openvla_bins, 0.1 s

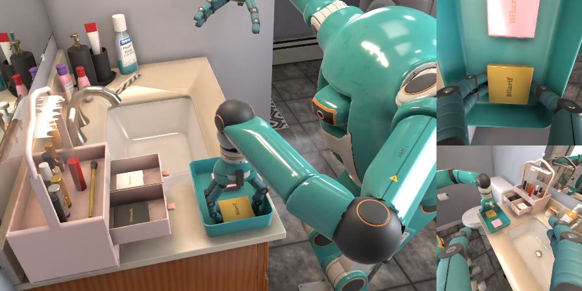R 22 -302 973, -31 88 -36, -94 -23 24, 126, tips 0 -75 146, 12 74 147, -12 74 147. L 39 138 865, 4 81 59, 98 -15 14, 68, tips 0 43 145, 12 -42 146, -12 -42 146. Camera 642, -5 -81 -59

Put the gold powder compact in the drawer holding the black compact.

128 128 128 128 128 128 255 128 128 128 128 128 128 128 128 128 128 127 127 128 128 128 103 128 128 128 128 128 128 128 128 128
